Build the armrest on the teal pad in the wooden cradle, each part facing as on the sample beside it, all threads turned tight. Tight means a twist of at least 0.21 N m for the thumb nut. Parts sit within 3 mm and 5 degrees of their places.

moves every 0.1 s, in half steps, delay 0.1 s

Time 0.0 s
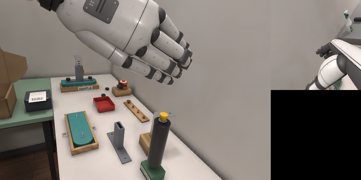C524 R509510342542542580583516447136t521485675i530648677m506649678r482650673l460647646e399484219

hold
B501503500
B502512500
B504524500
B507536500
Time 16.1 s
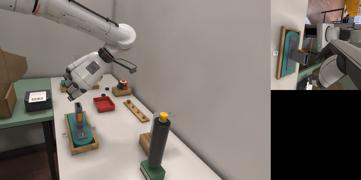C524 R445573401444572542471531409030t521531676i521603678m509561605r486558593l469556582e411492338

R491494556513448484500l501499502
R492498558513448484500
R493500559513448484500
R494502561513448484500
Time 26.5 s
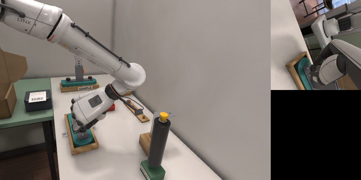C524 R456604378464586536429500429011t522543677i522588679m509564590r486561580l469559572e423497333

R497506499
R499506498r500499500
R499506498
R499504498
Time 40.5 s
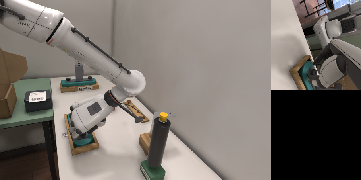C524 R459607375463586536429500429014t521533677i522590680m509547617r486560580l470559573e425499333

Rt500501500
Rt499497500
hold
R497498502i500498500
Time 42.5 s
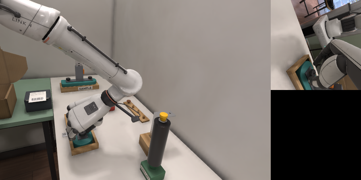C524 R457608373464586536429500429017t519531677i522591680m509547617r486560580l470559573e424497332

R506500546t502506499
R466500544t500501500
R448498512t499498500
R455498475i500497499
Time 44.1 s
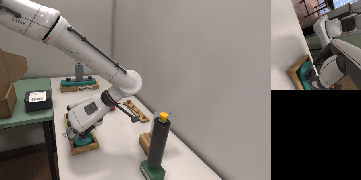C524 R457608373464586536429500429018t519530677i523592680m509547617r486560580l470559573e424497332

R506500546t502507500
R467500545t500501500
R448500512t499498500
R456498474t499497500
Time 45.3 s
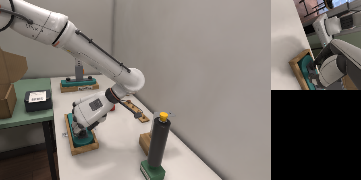C524 R453608381463586535429499429014t521535676i523592680m509547617r486560580l470559573e423498335

R493498449t499498500
R531498453
R550500484t502504500
R545498521t505510500
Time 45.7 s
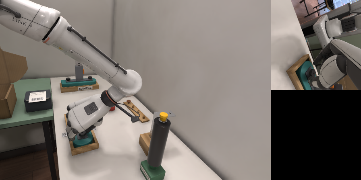C524 R457608374464586536429500429018t519530677i523592680m509547617r486560580l470559573e424497332

R508500545t503507500
R466500544t500501500
R443502516t499498500
R455500475
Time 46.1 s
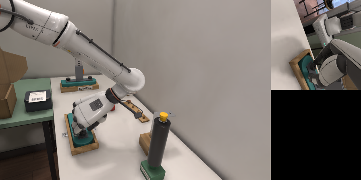C524 R453608380463586535430499429014t521535677i523593680m509547617r486560580l470559573e423498335

R495496448t499498500
R531496453
R550500484t502505499
R549498516t506511499
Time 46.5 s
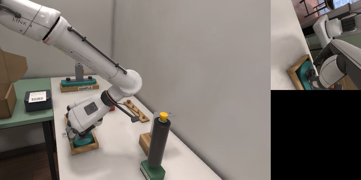C524 R457608374464586536429500429018t519531677i523592680m509547617r486560580l470559573e424497332

R527500523t502505499
R508500509t500501500
R500498500t499498500
hold
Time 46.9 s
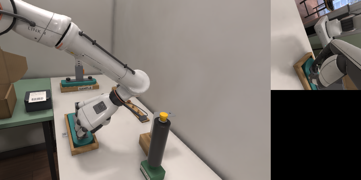C524 R461608377463586536429499429014t521535676i523593680m509547617r486560580l470559573e427500334

Rt499498500
hold
R488500510
R466500532
R449498528
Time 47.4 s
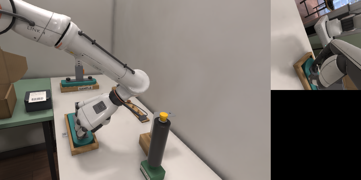C524 R460608377464586535429499429015t520533676i523592680m509547617r486560580l470559573e425499335

R443502497
R472498461
R513498446
R543498467t501501500
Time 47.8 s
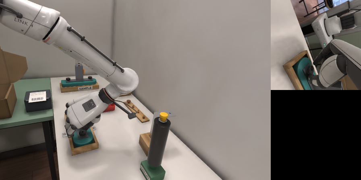C524 R451608376464586536429500429019t517529677i523592680m509547617r486560580l470559573e421496332

R551498505t505509500
R529498536t505510499
R485500550t501503500
R455500530t499498500
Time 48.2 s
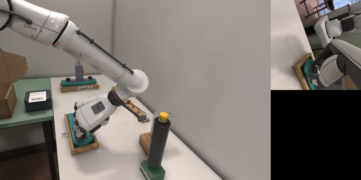C524 R459608378463586535430499429013t521536676i523594680m509547617r486560580l470559573e425500335

R445502496
R470498462t499497500i500499500
R513496446
R531498468
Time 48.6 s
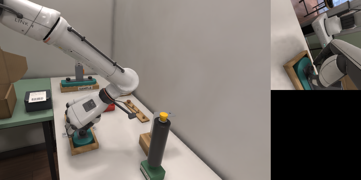C524 R451608376464586536429500429020t518529677i523593680m509547617r486560580l470559573e421496332

R519500504t505508500
R503500527t505512499
Rt503509499
R498498504t500501500
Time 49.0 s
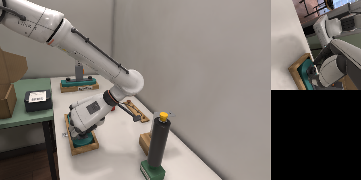C524 R455608377463586536429499429013t522536676i523593680m509547617r486560580l470559573e424498334

Rt498495500
Rt498491501
R501498502t500500501i500486498m500514488r500497514l500496512
R505498504t501501500
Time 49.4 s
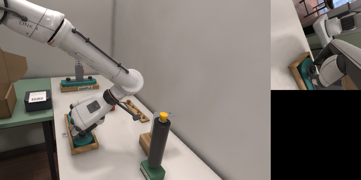C524 R455608377464586536429500429017t520531677i523593680m509548617r486560580l470559573e424498334

R505498504i500487498
R504498502t501506499i501492498r500500503
Rt501515497i503483494m500501497r500500497l500501498
Rt502525494i505472489m500500495r500500496l501500496
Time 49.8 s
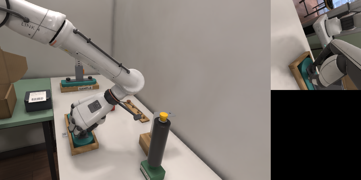C524 R456608378463586536429499429015t522536676i522585680m509561605r486557594l470555584e424498334

Rt502529491i506465485r500500496l501501496
Rm500500495r500500496l501501496
R502498499502512499500m500500496r500500496l501501496
R501498497502532499500m500500496r500500496
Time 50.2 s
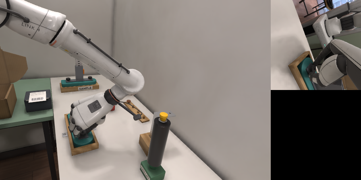C524 R456608378464586536429499430011t522541676i524584679m509562599r486557588l470556579e424498333

R499498496501546497500m500500496r500501496l500501497
R498498497501552497500t504527492m500500496r499501496l500501497
R498496497502554499500i504467486m500500496r499501496l500501497
R498496497502554499500t507528491m500500496r499501496l500501497
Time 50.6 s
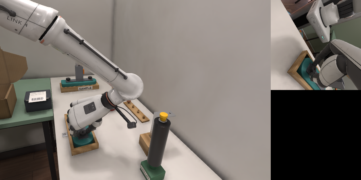C524 R455608378478586545409499458011t518540676i525583679m509562594r486558584l470557575e420493326

R498496497502552499500
R498496497503552498500t508528491m500501497r500502498l500501498
R499496498502554496500
R498496501501556497500t509528491i505469487m500502498r500502499l500501499
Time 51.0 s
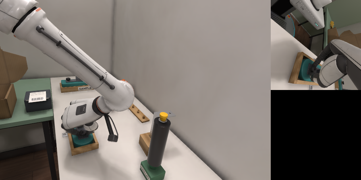C524 R455608377496586550400499495011t518540676i523583679m509563590r486559580l469559572e413487319

R499498503503546498500
R503500501502530496500
R504506495499516496500t503526492i496471487
Rt503521494i493477490m500500501l501500501
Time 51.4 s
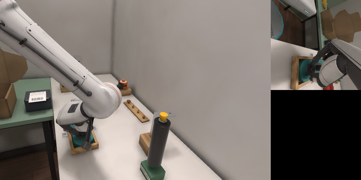C524 R454607378509586550403497522012t520540676i534581679m509564589r486561580l469559572e407484316

Rt504516496i493481492m500499502r500500501l501499502
R507504503t507511498i497486495m500499504r500499503l501499503
Rt507506499i499490497m500499505r500499504l501498504
R507500503501506494500t506508498i500489496m500499505r500499504
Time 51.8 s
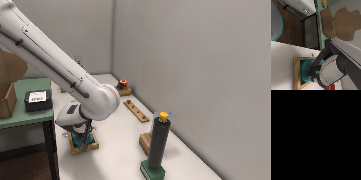C524 R454608377510587549403498523012t516539676i524581678m509563592r486560582l469558574e407484315

R505500504502522496500t505509498i500488496l501499503
R502500506502538496500t502510498i501486495
R504500507502532496500t500510498i502485495m500500501
Rt499510498i502484495
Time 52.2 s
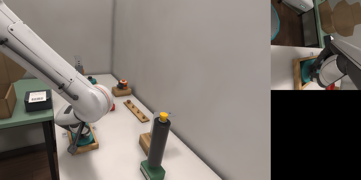C524 R454608377519586547408499539010t519540676i523581678m509562596r486559585l470557577e400482313

R510500505501504497500t499512497i502484495
Rt499513497i502483494m500500499l500500499
Rt499514496i502482493r500500499
Rt499511497i502485495
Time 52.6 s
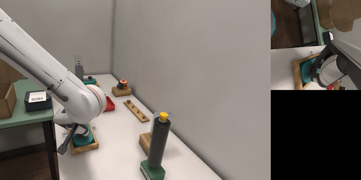C524 R453608377520586546409498542010t518540676i524580678m509562595r486559585l469557577e400482313

Rt500504499i501494498
Rt500499500i500501500m500500501r500500501l500500501
Ri500501500
Rt500498500i500502500
Rt500497500i499502500
Rt500494500i498506500m500500501r500500501l501500501
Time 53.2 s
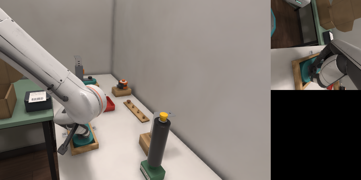C524 R454608377520586546409499542013t518539676i525584678m509562596r486559586l469557577e400482313

Rt501494500i497514499m500500503r500500503l501499503
Rt502497501i497514499l501498504
Rt502501501m500500503r500500503l501498504
Rt502503500i499502500m500500503r499500503l500500502
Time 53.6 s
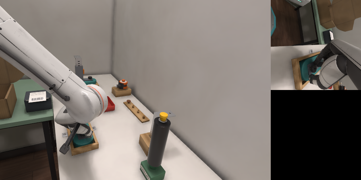C524 R455608378521586546409500542026t520533676i522598678m509562599r486559588l470555581e400482313

Rt501503500i500497500m500500503l500500502
R499500498500498500500t501502500m500500503r500499503l500500502
R502500499500480500500m500500503r500499503l501500502
R504498499500458500500m500500503
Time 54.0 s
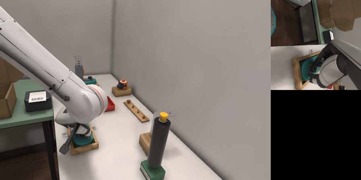C524 R455608377520586547408500540022t521536677i521597678m509562602r486558592l469555584e402483313

R507500500500446500500r500499502
R509500499500442500500m499500502r500499501
R509500499500444500500
R507500500500446500500
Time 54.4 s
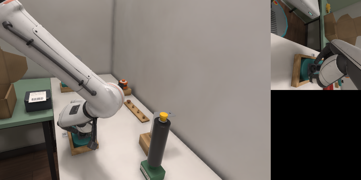C524 R455608377501586552400500502021t521536677i521597678m509562605r486557594l470555584e413488319

R503502501498466501500
R501502502498486501500
hold
R499498498
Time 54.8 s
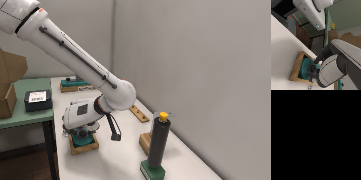C524 R456608378490586550402499481021t521536677i522597678m509562605r486557594l470555584e417490322

R499498498499498498500t500502500
R503498498499482498500t500505500i500497500
R507498500500464500500t500505500
R506500501500470500500t500505500i500497500
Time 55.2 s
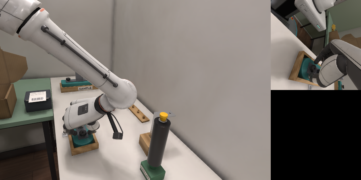C524 R456608377486586549404500472018t521539677i522596678m509562605r486557594l470555584e419492325

R503500501500488500500t500504500i500496500
Rt500504500
Rt500504500i500496500
Rt500499500i500496500
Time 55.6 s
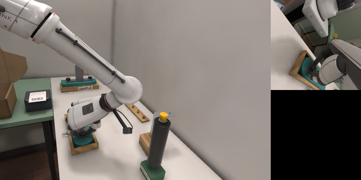C524 R457608378481586547407500463012t521544677i522592678m508562605r486557594l470555584e421493326

R497498499500502500500i500496500
R494498499500518500500t501510497i501492498m500500499r500500498l500500499
R493498497500536500500t502523493i502482494m500500496r500500496l500500497
R492498495500544500500t503530490i504475491m500500495r500500496l501500496
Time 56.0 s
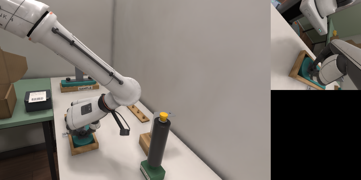C524 R456608378487586549403500475009t521545676i522589678m509562604r486557592l470555583e418491323

R493498497500546500500t504532489i504474490m500500495r500500496l501501496
R493496497502544499500m500500495r500500496l501501496
R493496497502542499500m500500496r500500496
R496496498502532499500t509532489m500500496r500501496l501501497
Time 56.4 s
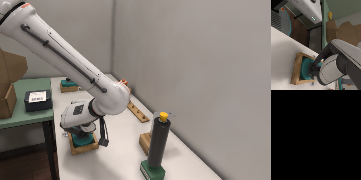C524 R455608377503586551400499508008t517545676i523587676m509562598r486557587l470556578e411487318

R499496498502520499500t510532488i502477492m500500496r500501496l500501497
R500496500502510499500t511532488m500500496r500501496l500501497
Rm500500496r500501496l500501497
R502498499t511532488i504477492m500501496l500501497
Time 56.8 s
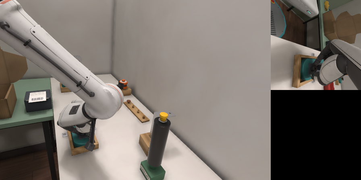C524 R456608377508586550401499517007t517546676i522588677m509562593r486558583l470558575e409485316

Rr499502498l500501498
hold
R499498498499506498500t510531489m500501498r499502498l500501499
R497498499499520498500
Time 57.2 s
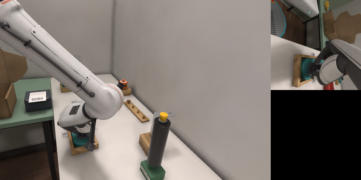C524 R456608377509586550402499518008t518546676i523588677m509563590r486560580l469559573e408485316

R496496501502532499500
R496496501502536499500t511532489r500501499
R496496498500532500500
R497498499499520498500
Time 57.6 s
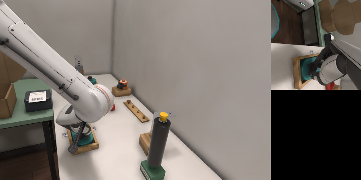C524 R455608378519586547408499540008t517546676i523588677m509564589r486561579l469560572e402483313

R499498498t513532488
R501496497502502499500
hold
hold
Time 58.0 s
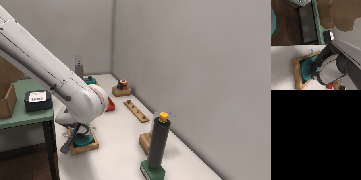C524 R455608378521586546409499542008t519546676i523588677m509564589r486561579l469560572e401482313

R499498498t508522493i501483495
Rt502507499i500495499
Rt500499500i500501500
Ri501501500
Rt501499500i500502500
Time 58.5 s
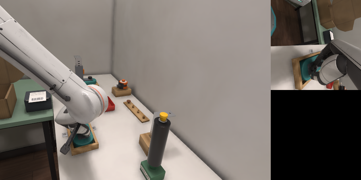C524 R455608377521586546409500542012t518544677i523590677m509564589r486561579l469560572e400482313

Rt501498500i500502500
Rt501493500i500506500m500499503r500499502l500499502
Rt502492499i499508500m500499508r500498506l501498505
Rt502494500i499506501m500500510r500498505l502496506
Rt502498500i499501501m500500509r500498509l501498507
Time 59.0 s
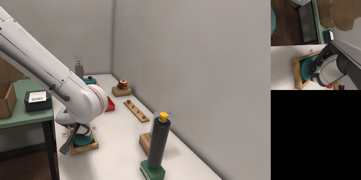C524 R455608377521586546409500542021t520537676i522597677m509563594r486559583l469558575e400482313

Ri499497500m500499508r500500506l500499503
Rm500498506r500500505l500500502
Rm500499504r500500503l501500502
Ri500499500m500500503r500500503
